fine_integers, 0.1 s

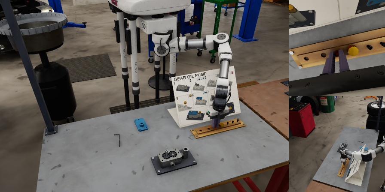R 728 96 36, -1 1 -100, 10 99 1, 12. Base. Camera 1452 -618 872, -78 31 -55, 39 92 -3
72775,9647,3558,-1635,-31315,-124,1168,0,0,0

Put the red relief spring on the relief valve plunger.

72774,9650,3757,-1627,-31322,-122,837,3,-14,0
